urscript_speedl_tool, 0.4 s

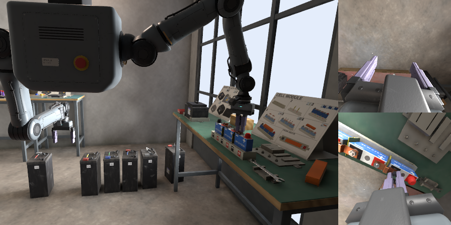R 338 238 908, 0 100 0, 78 0 -62, 12. L -629 424 1187, 0 100 0, 100 0 6, 94. Base. Camera 1175, 1 19 98, 100 -3 0

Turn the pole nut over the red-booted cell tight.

speedl(in_tool([0.005, -0.013, 0.000, 0.00, 0.01, 1.58]), a=5) # right
rq_move(254) # right
speedl(in_tool([0.000, 0.000, 0.000, 0.00, 0.00, 0.00]), a=5) # left
rq_move(0) # left
set_base([0.000, 0.000, 0.000])
